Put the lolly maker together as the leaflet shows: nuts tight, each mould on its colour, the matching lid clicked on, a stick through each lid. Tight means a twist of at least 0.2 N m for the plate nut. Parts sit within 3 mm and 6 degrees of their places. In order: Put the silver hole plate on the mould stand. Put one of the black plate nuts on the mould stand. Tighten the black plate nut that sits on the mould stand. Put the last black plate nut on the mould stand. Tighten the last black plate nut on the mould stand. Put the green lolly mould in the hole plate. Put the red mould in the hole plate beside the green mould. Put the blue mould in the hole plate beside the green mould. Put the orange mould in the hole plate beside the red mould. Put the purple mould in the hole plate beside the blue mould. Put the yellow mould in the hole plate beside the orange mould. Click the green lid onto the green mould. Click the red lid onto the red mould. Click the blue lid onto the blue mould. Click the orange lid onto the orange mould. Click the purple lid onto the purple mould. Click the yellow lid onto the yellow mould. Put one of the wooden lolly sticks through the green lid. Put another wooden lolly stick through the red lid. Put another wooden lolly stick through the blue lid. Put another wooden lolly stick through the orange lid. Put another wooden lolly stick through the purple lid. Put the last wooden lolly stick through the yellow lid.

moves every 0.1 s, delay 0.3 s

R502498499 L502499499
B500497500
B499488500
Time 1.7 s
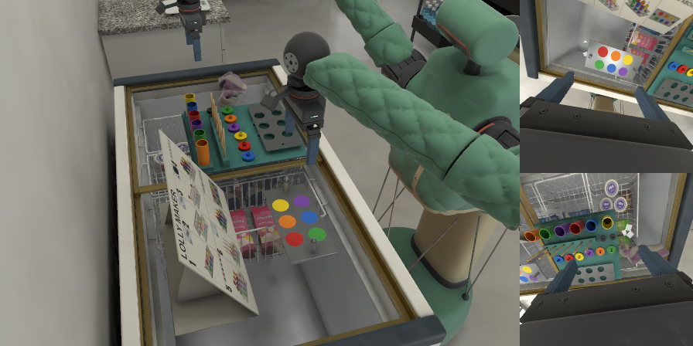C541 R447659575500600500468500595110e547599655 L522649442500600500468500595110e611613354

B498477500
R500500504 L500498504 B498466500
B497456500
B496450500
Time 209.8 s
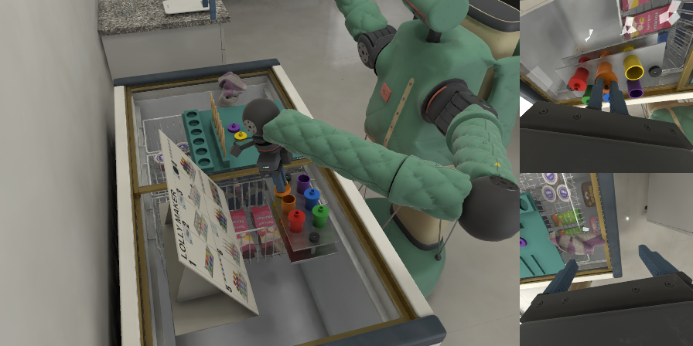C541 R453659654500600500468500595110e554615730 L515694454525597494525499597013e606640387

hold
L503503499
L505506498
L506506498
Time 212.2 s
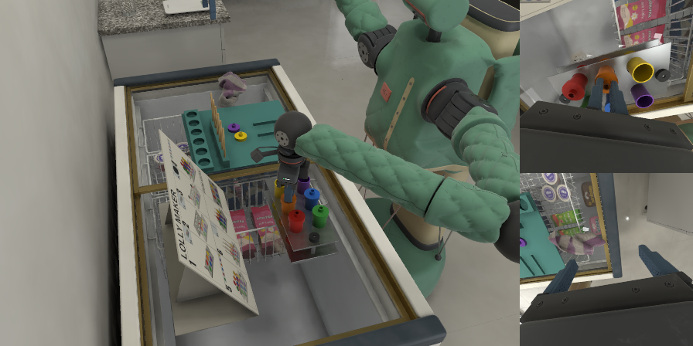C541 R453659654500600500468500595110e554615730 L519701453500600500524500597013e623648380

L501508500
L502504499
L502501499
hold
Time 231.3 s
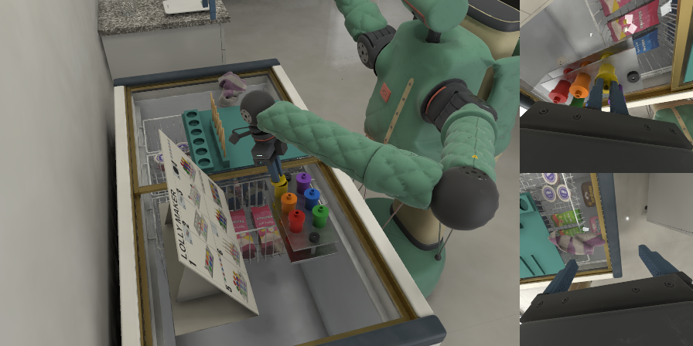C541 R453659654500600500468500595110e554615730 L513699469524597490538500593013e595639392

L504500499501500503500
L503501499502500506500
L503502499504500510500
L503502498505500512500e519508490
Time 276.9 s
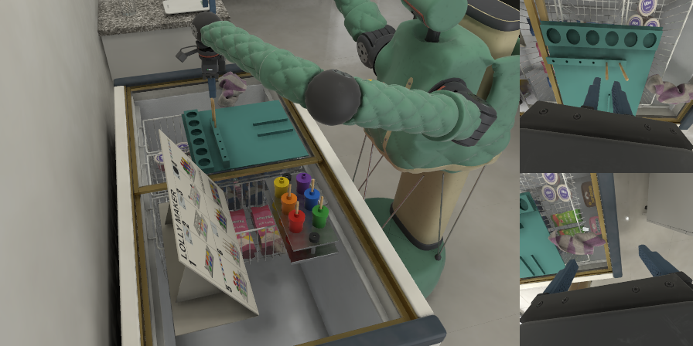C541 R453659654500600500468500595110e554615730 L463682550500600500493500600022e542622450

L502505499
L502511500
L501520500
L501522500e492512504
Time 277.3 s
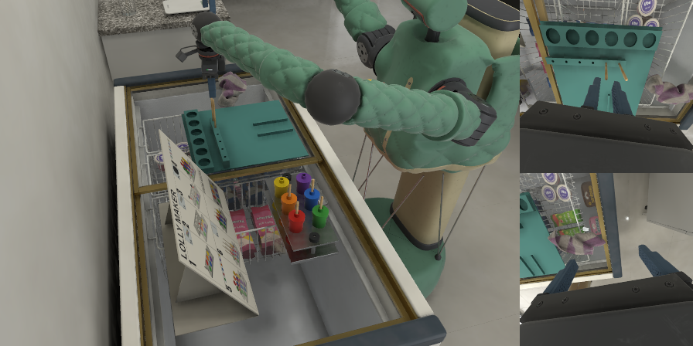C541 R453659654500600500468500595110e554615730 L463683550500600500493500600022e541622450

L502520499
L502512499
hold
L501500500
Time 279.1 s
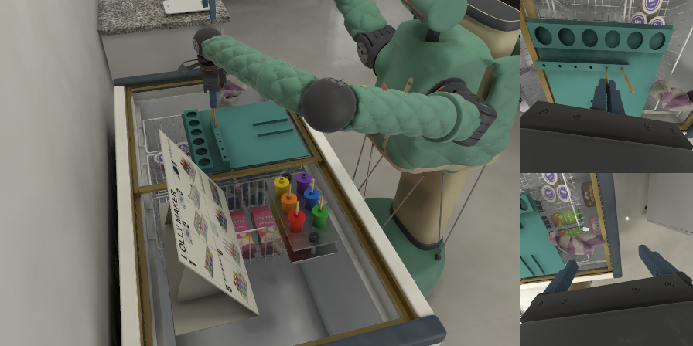C541 R453659654500600500468500595110e554615730 L463692550500600500493500600005e540625449

L519464479
L528469468
L533476463
L536482459e528496466
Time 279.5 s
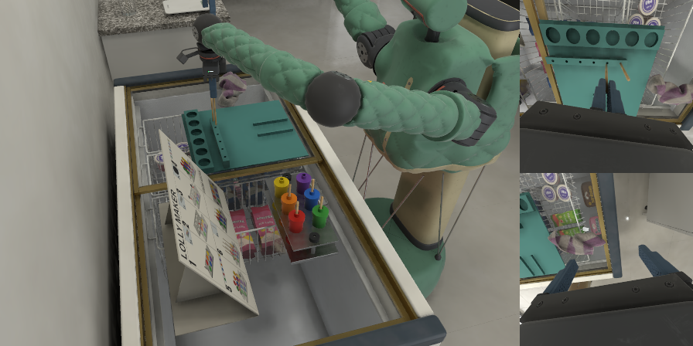C541 R453659654500600500468500595110e554615730 L464682549500600500493500600005e543621448

L537485459e530496466
L537486459e531499466
L537487458e532502466
L537488458e533504467
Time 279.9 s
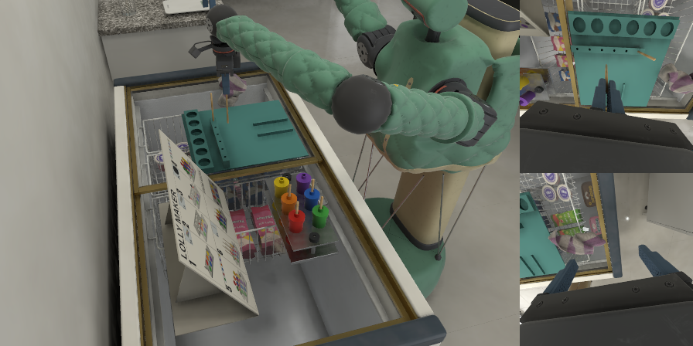C541 R453658653500600500468500595110e554615730 L477672534500600501493499600005e555616434

L537488459e534505468
L538487458e537506468
L538487458e538507470
L538488458e539508471
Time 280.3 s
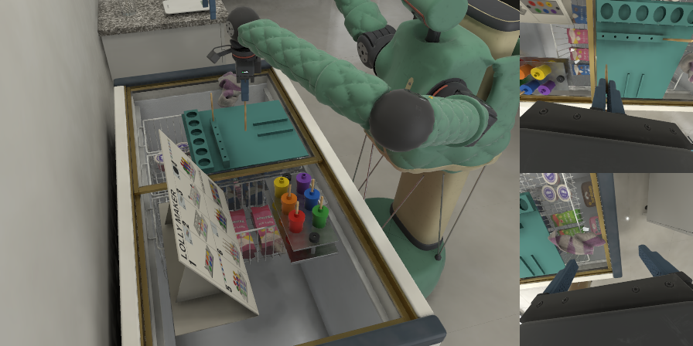C541 R453659654500600500468500595110e554615730 L493666515500600500493500600005e576616414

L538489458e540510472
L537490458e540512474
L538493457e541515474
L537498459e541517476
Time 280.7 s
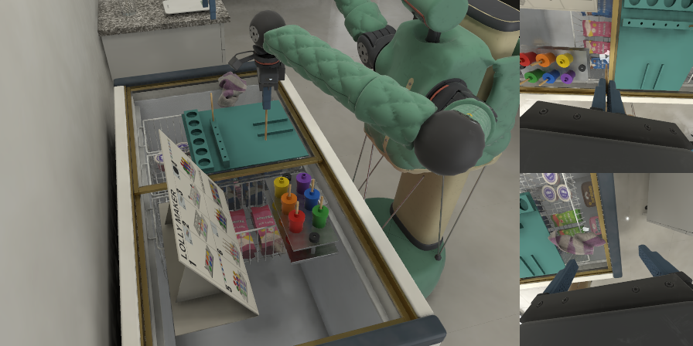C541 R453659654500600500468500595110e554615730 L508662498500600501493499600005e594619401

L535503460e540520477
L528510468e531520482
L520515478
L512516488
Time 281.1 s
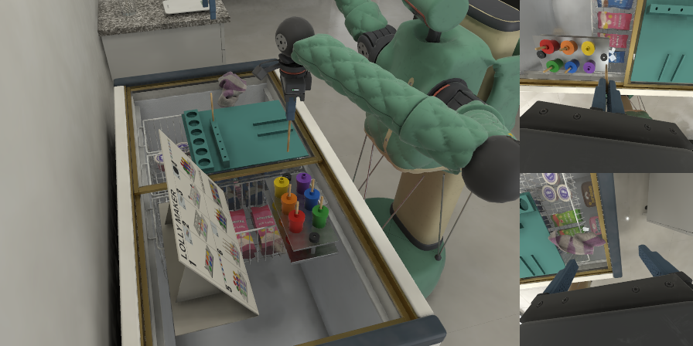C541 R453658654500600500468500595110e554615730 L521660483500600501493499600005e609623392

L505511494
L502504498
hold
hold
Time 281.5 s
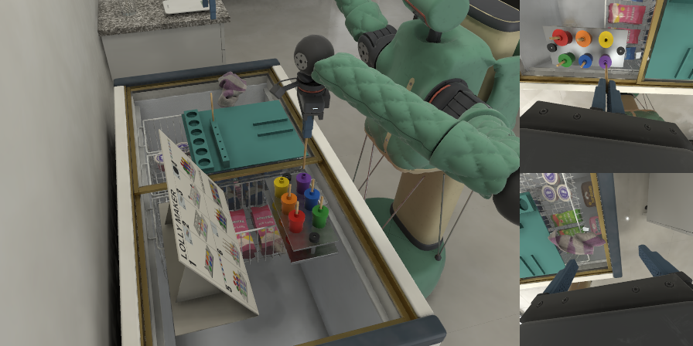C541 R453659654500600500468500595110e554615730 L530665472500600500493500600005e620631386

hold
L502504500
L502510500
L502516500
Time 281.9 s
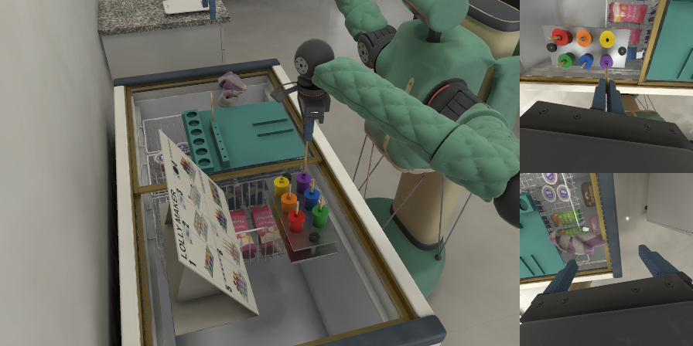C541 R453659654500600500468500595110e554615730 L530667472500600500493500600005e620631386

L501521499e497507498
L501532499e496510498
L501541500e495515496
L502542500e494518496
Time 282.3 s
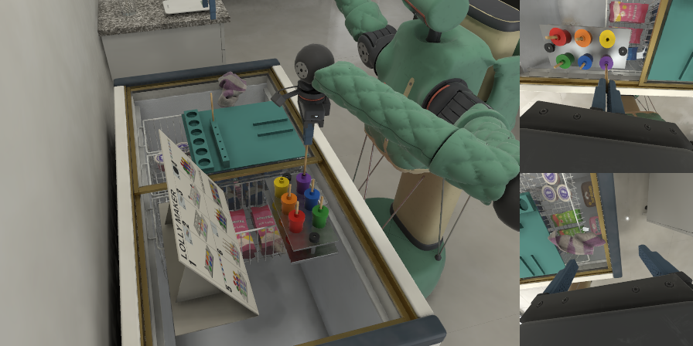C541 R453659654500600500468500595110e554615730 L531672472500600500493500600005e620634385

L502539499e494516497
L501527499
L501515500
L502506500
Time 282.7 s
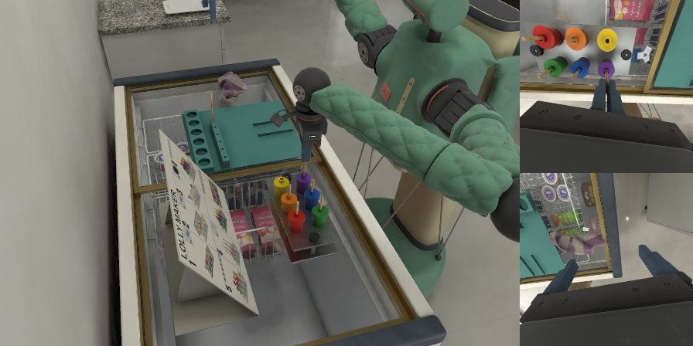C541 R453659654500600500468500595110e554615730 L530688472500600500493500600005e619640383

hold
hold
hold
L501499499500500500517
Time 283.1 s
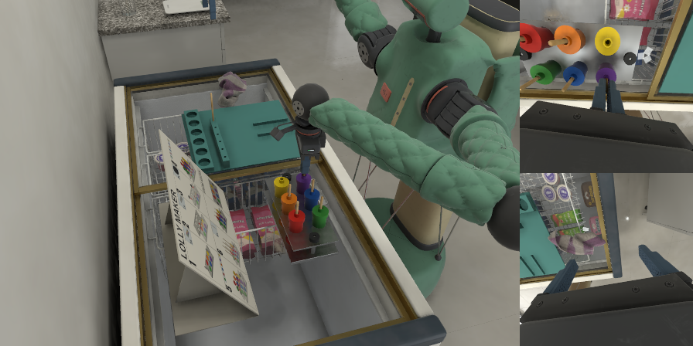C541 R453659654500600500468500595110e554615730 L531695472500600500493500600005e619642382

hold
hold
hold
L501495500
L501489500
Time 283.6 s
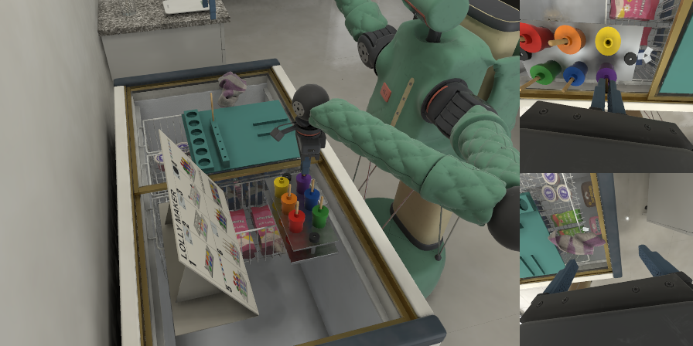C541 R453659654500600500468500595110e554615730 L530695472500600500493500600017e619642382

L501480500
L500469501
L494464508e488481509
L485466520
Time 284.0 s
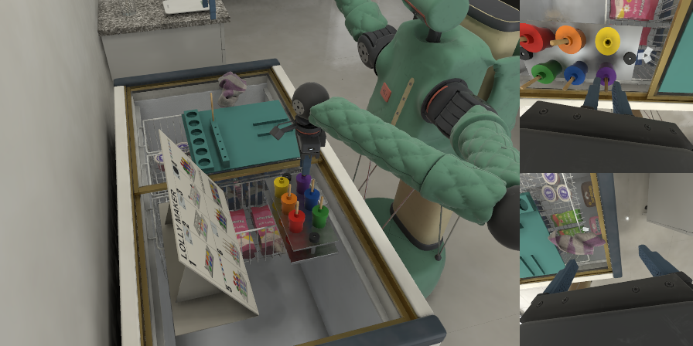C541 R453659654500600500468500595110e554615730 L530692472500600500493500600022e619641383

L476473532
L469481539e449477526
L465489543e446479529
L465494544e447482531
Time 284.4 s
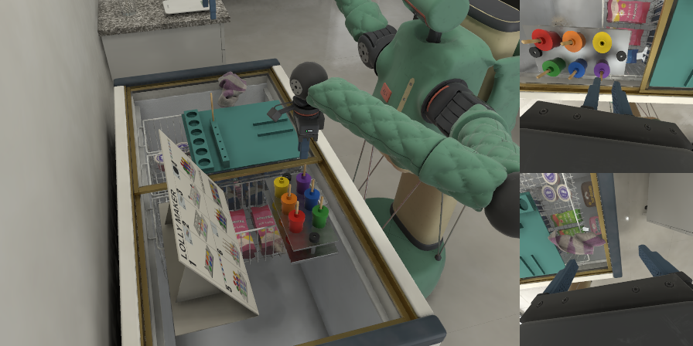C541 R453658654500600500468500595110e554615730 L526679478500600500493500600022e610632388

L465496545500500501500e447486533
L465496545e447488536
L465496544e450491536
L464497544e450492539
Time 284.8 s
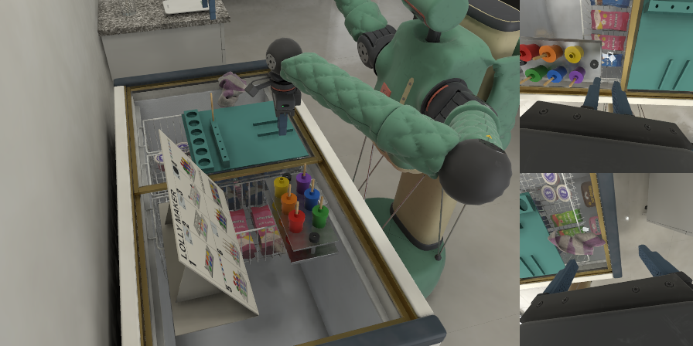C541 R453659654500600500468500595110e554615730 L511675496501600500493500600022e589623401

L465497544e453494540
L465497544e455496542
L464497546e455498545
L465497545e457499546
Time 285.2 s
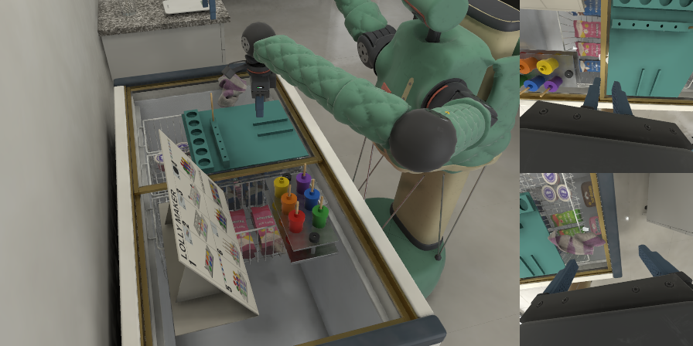C541 R453659654500600500468500595110e554615730 L498674513501600500493500600022e575619413

L465498545e459501547
L465499544e461503548
L465502544e462506549
L465505543e464509549
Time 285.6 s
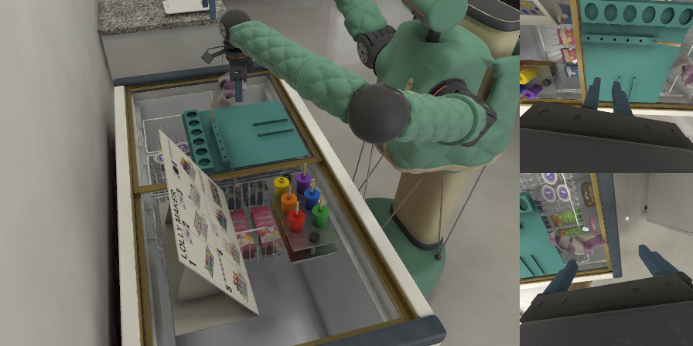C541 R453659654500600500468500595110e554615730 L481673534501600500493500600022e555616435

L470511537e468512544
L477518529e473516535
L486518517e481515523
L494514507
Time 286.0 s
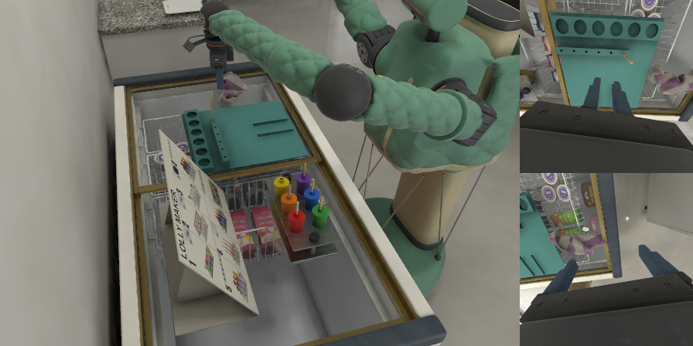C541 R453659654500600500468500595110e554615730 L466675553501600500493500600022e541618454

L499508501
hold
hold
hold
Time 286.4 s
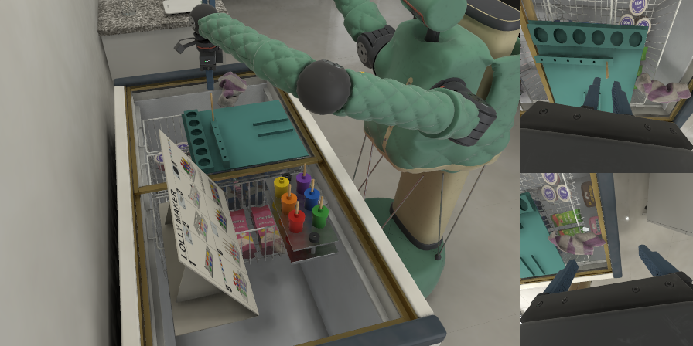C541 R453659654500600500468500595110e554615730 L460682560500600500493500600022e538622459

hold
L501505499
L502511499
L502519500
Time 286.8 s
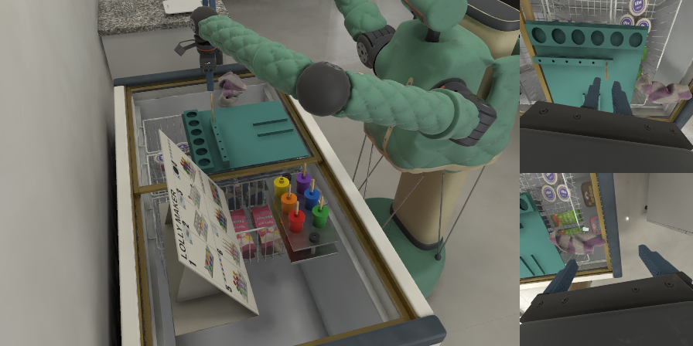C541 R453659654500600500468500595110e554615730 L460683560500600500493500600022e537622459

L501522500
L501520500
L501512499
L502504499
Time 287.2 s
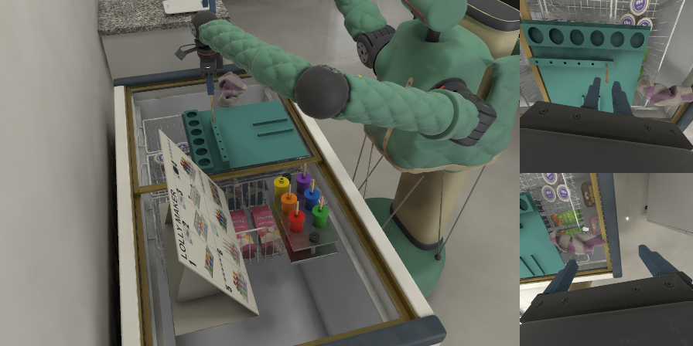C541 R453659654500600500468500595110e554615730 L460689560500600500493500600022e536625458

hold
L502499500
hold
hold
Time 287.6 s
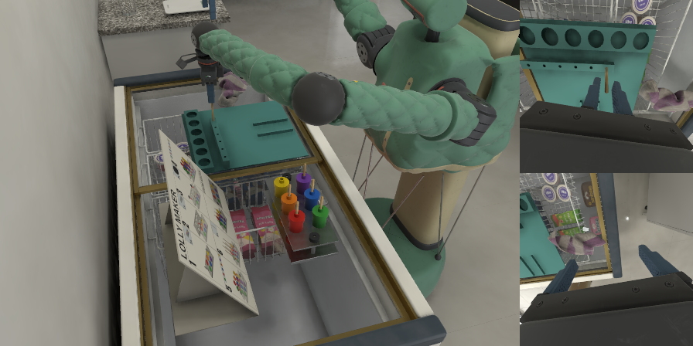C541 R453659654500600500468500595110e554615730 L460694560500600500493500600022e535627457

L501498499
L501498499500500500478
hold
hold
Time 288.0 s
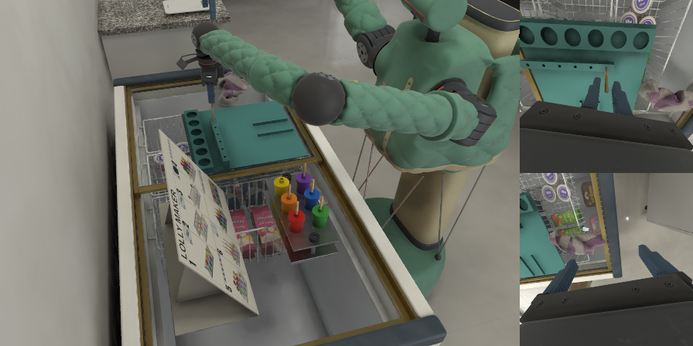C541 R453659654500600500468500595110e554615730 L460694560500600500493500600022e535627458

hold
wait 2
L501495500e497500506
L501489500e498497507
L502479499
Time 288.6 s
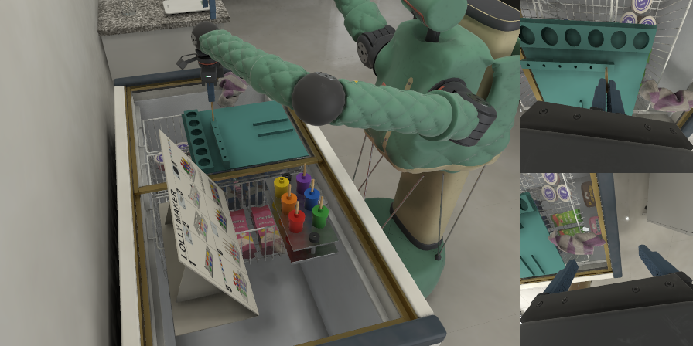C541 R453659654500600500468500595110e554615730 L460694560500600500493500600005e535627458

L502469498
L505459494
L509452487e510483497
L515452476e516482488
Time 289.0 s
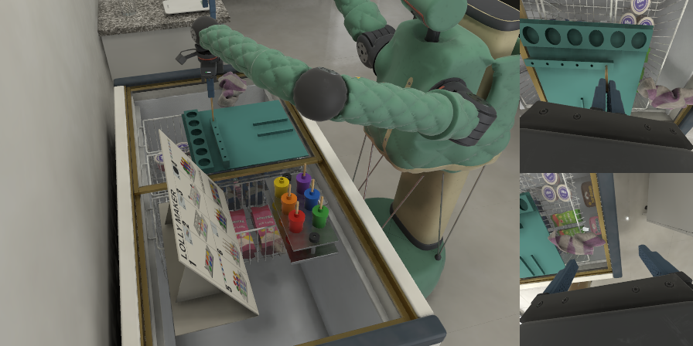C541 R453659654500600500468500595110e554615730 L460687560500600500493500600005e537623458

L521456467e520486478
L526465459e523491470
L529475453e525495464
L531485450e527500461
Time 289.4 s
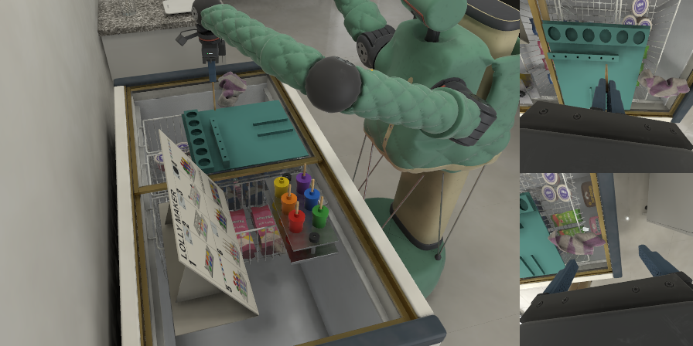C541 R453659654500600500468500595110e554615730 L466668551499600500493500600005e545615451

L531490450e528503461
L531493449e530505461
L531494450e531507462
L532495449e533509462
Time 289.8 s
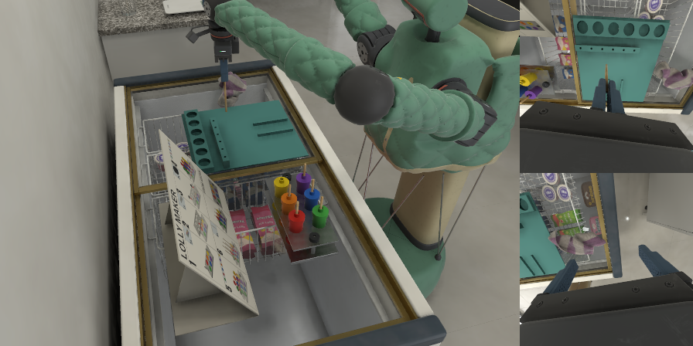C541 R453659654500600500468500595110e554615730 L477661531499600500493500600005e558613433

L532494449e534510463
L532494449e535510465
L532495449e536512467
L531496449e537514468
